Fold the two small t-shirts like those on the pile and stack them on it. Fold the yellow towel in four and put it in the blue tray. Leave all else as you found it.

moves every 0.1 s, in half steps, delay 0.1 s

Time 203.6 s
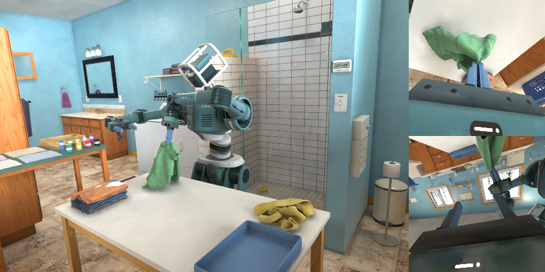C512 R399556602568510427573500568070e391553711 L453570573479595475482471406003e516516532

L509440475487516501500
L509438475487516501500e530468505
L508440477487514499500
L508438477487514499500
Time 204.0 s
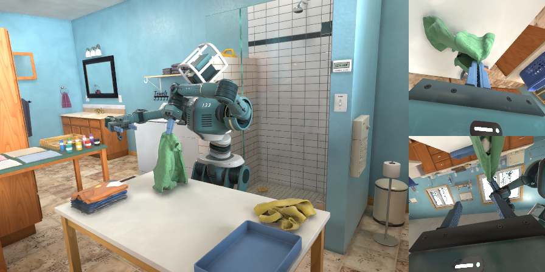C512 R399556602568510427573500568070e391553711 L455557567475592468471462412003e522509532

L507440475487514501500
L507440474487514501500
L506442476487514501500
L506440478487516501500
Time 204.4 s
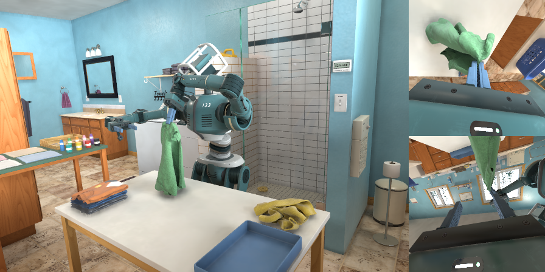C512 R399556602568510427573500568070e391553711 L457544562472588463462454420003e528505533

L506440478487516499500
L506440478487514499500
L504440479486514502500e523480508
L503442481486514502500e525478509
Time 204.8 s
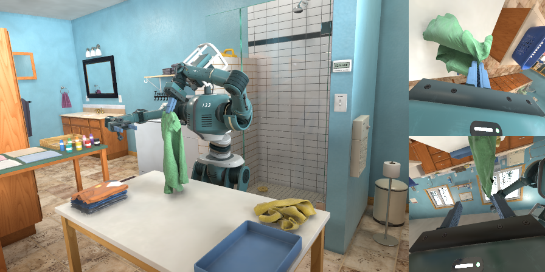C512 R399556602568510427573500568070e391553711 L458531558468585458453447429003e533501534

L506442483488508503500e531468518
L506440483490502506500e532466520
L505438485488500509500e524474516
L505438485488500509500e516482513
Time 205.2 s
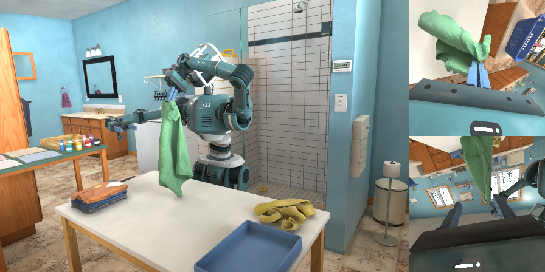C512 R399556602568510427573500568070e391553711 L459518554463580453450440437003e539495537

L505438485488500509500e515484511
L505436485488500509500e513484512
L505440485488500509500e512486513
L505444485490500508500e511488511
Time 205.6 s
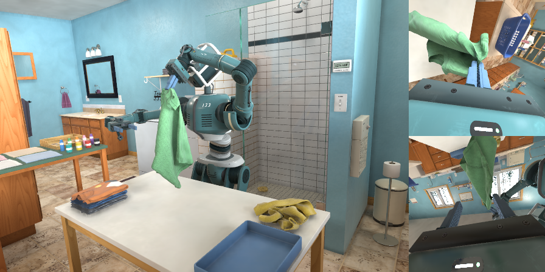C512 R399556602568510427573500568070e391553711 L460505550457573447455432443003e542491540

L504446488488500509500e511488511
L504450490488500509500e508488510
L503456490488500509500e509490507
L503464490490500508500
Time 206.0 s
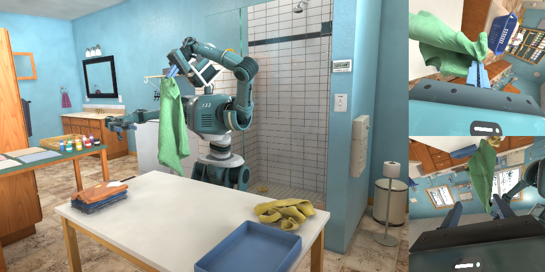C512 R399556602568510427573500568070e391553711 L461494548453566442459425448003e544489542

L500480496
hold
L500500500498500501500
hold
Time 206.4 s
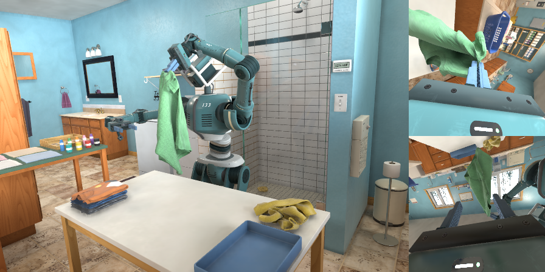C512 R399556602568510427573500568070e391553711 L461488547451562439461422451003e545488543

hold
hold
hold
hold
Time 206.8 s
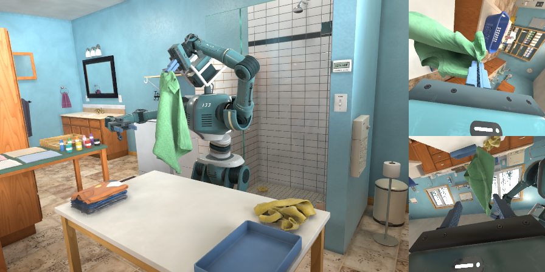C512 R399556602568510427573500568070e391553711 L461489546451562438462421452003e545488543

hold
hold
hold
hold
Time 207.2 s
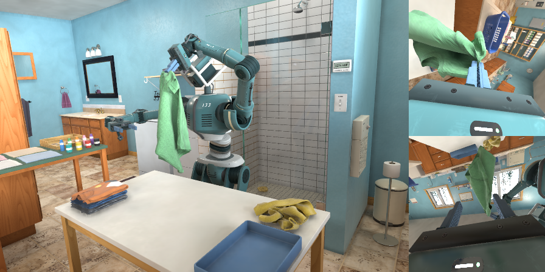C512 R399556602568510427573500568070e391553711 L461489546451562439462421452003e545488543

hold
hold
hold
hold
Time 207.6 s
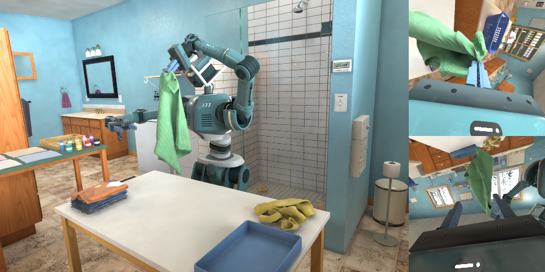C512 R399556602568510427573500568070e391553711 L461489546451562439462421452003e545488543

hold
hold
hold
hold
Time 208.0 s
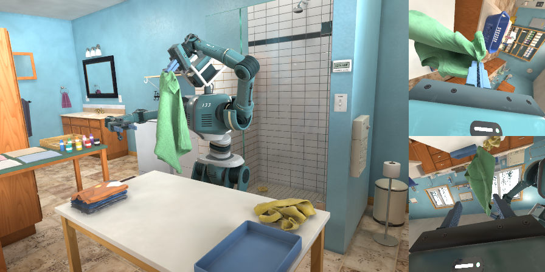C512 R399556602568510427573500568070e391553711 L461489546451562439462421452003e545488543

hold
hold
hold
hold
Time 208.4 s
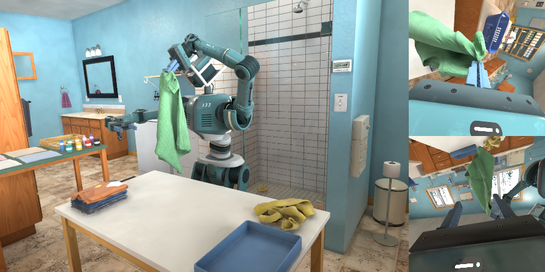C512 R399556602568510427573500568070e391553711 L461489546451562439462421452003e545488543

hold
hold
hold
hold
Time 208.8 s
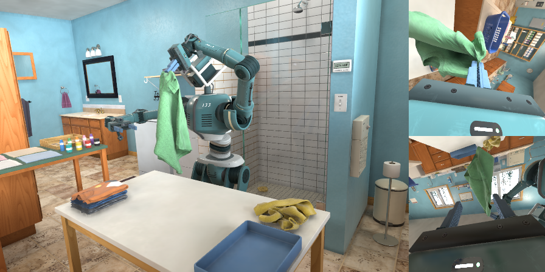C512 R399556602568510427573500568070e391553711 L461489546451562439462421452003e545488543

hold
hold
hold
hold
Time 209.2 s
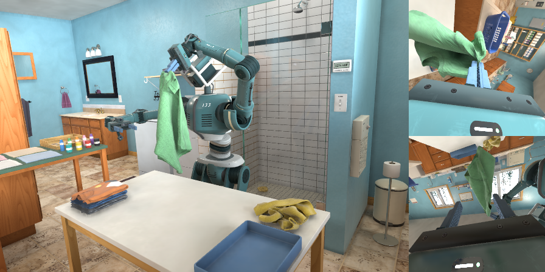C512 R399556602568510427573500568070e391553711 L461489546451562439462421452003e545488543

hold
hold
hold
hold
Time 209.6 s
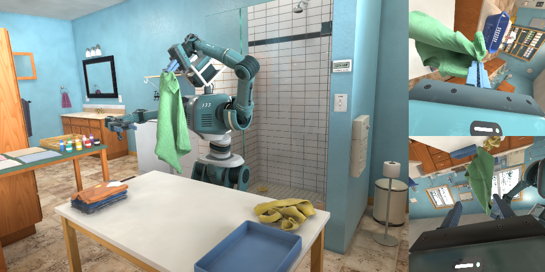C512 R399556602568510427573500568070e391553711 L461489546451562439462421452003e545488543

hold
hold
hold
hold
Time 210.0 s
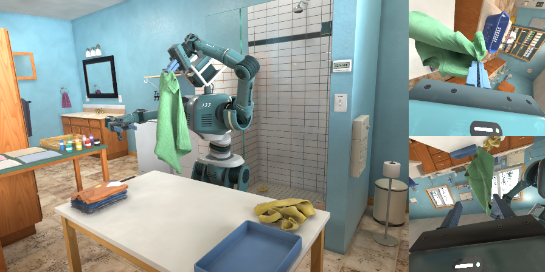C512 R399556602568510427573500568070e391553711 L461489546451562439462421452003e545488543

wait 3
L497500493
L495500483
L495500476
L494500474
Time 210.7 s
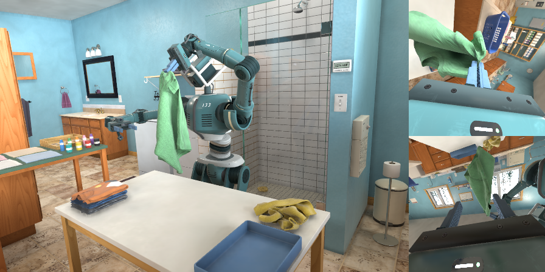C512 R399556602568510427573500568070e391553711 L461489545451562439462421452003e545488543

L493500473
L493500471
L492498469
L491498467
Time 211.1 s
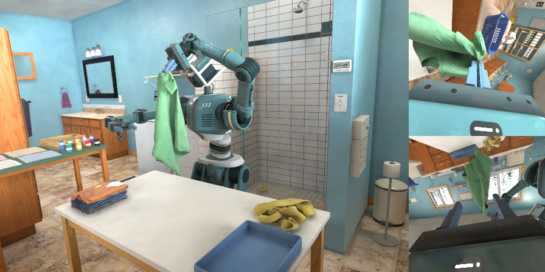C512 R399556602568510427573500568070e391553711 L459489539451562439462421452003e545490541

L491500467
L491500467
L493498466
L492500469
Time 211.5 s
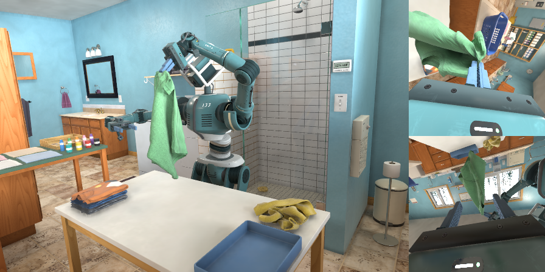C512 R399556602568510427573500568070e391553711 L457489532451562439462421452003e544492539

L492500469
L493500471
L493498473e502502499
L495500476
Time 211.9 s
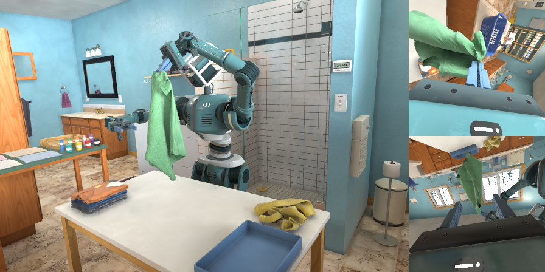C512 R399556602568510427573500568070e391553711 L456489525451562439462421452003e544494538

L494498481
L495500483
hold
L499500496
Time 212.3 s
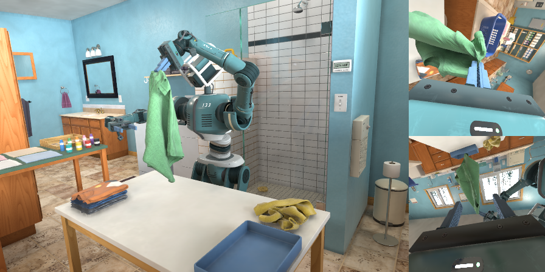C512 R399556602568510427573500568070e391553711 L454489520451562439462421452003e543494538

hold
hold
hold
hold
